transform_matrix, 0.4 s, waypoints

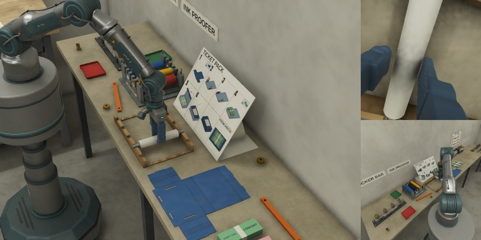R 427 -505 48, 0 0 -100, 2 100 0, 38. Base. Camera -192 -1928 1324, 36 70 -61, 89 -46 -1
matrix: -1.000 0.020 -0.004 0.427 0.019 1.000 0.003 -0.505 0.004 0.003 -1.000 0.048; gripper: 0.038
base: 0.000 0.000 0.000

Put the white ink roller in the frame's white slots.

matrix: -1.000 0.020 -0.008 0.427 0.020 1.000 0.003 -0.505 0.008 0.003 -1.000 0.042
base: 0.000 0.000 0.001
